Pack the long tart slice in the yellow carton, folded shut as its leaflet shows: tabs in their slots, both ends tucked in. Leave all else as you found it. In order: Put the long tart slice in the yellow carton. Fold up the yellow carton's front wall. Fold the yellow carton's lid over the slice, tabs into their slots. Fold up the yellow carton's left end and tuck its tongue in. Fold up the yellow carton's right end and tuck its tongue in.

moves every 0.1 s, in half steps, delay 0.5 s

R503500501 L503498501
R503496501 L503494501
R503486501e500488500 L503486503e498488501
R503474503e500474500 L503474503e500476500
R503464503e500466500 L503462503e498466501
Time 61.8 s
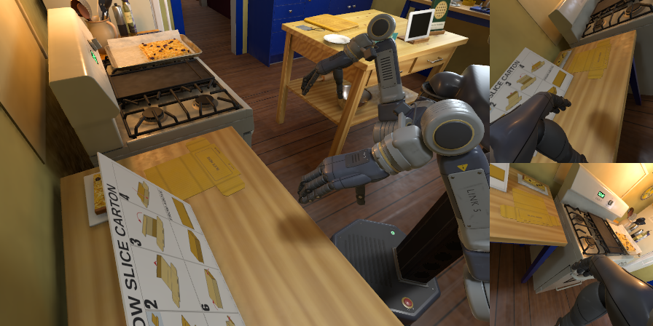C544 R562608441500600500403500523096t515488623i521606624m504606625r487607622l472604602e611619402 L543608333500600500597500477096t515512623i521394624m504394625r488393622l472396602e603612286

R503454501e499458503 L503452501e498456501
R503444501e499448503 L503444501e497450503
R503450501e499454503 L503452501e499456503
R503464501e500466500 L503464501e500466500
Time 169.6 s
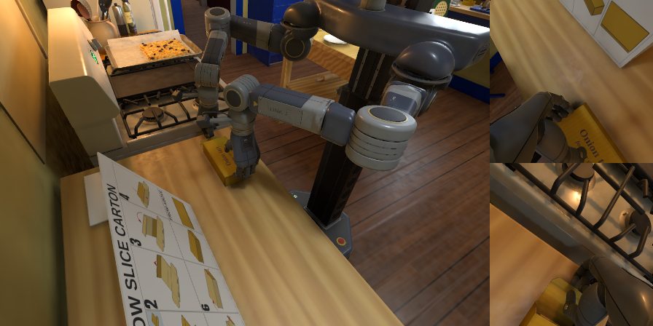C544 R467648430523586454461551576001t517537606i517563611m506543574r490540566l479539560e473574508 L489634386472582551461442572063t515491624i521413625m504412625r487415622l472413609e555571335

R502498499i500503500
Lm500498500
R501500502503500501500i500501500
R499510509513500506500 L501498504
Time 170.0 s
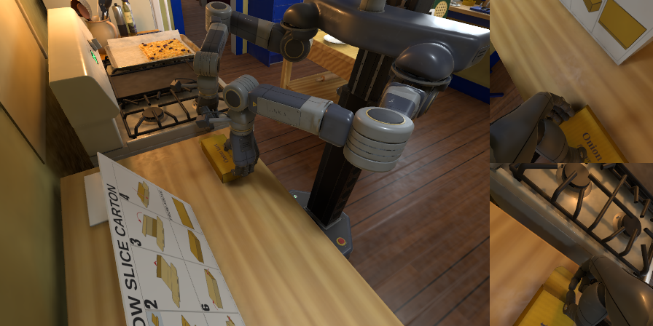C544 R468637429524585453460553575000t517538606i519553608m506543574r490540566l479539560e475569509 L488634387472580553462440571056t515491624i521420625m505420625r487415622l472413609e555571335

R496520514523500511500e489482462 L500498506500502500500e494494506
R494524515527500516500e488482453
R494526515527500516500e489488449
R495528516529502516500
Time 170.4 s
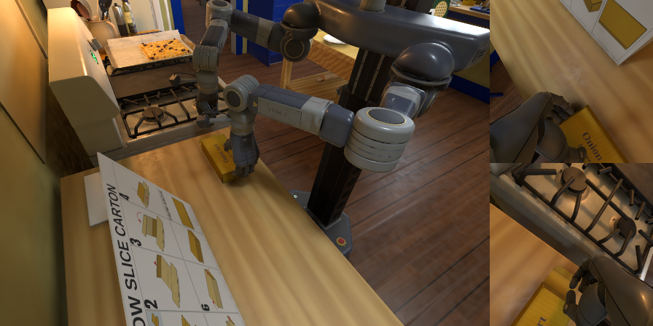C544 R468636429525585453460553575000t517538606i519556608m506543574r490540566l479539560e474569509 L488634387472580553462440571060t515491624i521416625m504416625r487415622l472413609e555571335

R493526517529502516500
R495526516529500516500
R496526514526500514500
R498524507516500509500
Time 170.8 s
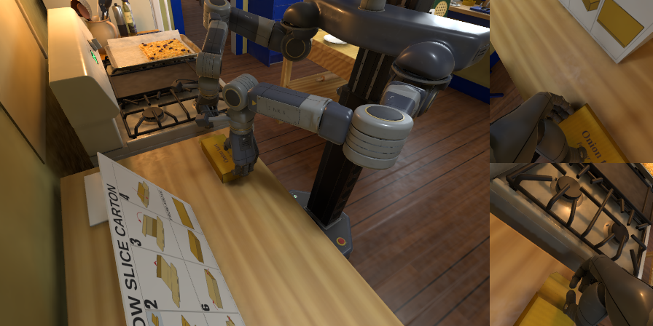C544 R466641433517593468456536583000t517538606i519556608m506543574r490540566l479539560e472565500 L488634388472580553463440571060t515491624i521416625m504415625r487415622l472413609e554570336

R503524501
R506522498503500503500
R505518496506500504500
R506510492e499504473
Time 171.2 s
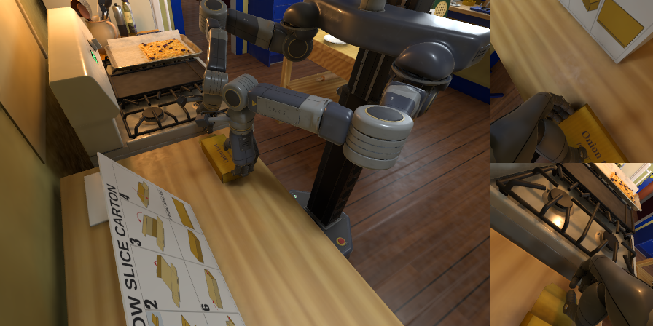C544 R464648437506599489454512588000t517538606i519556608m506543574r490540566l479539560e470566489 L488634388472580553463440571060t515491624i521416625m504415625r487415622l472413609e554570336

R509506489
R510504486497500497500t500498502
R510504486491500492500 L500500500
R508502491481500488500i499500501
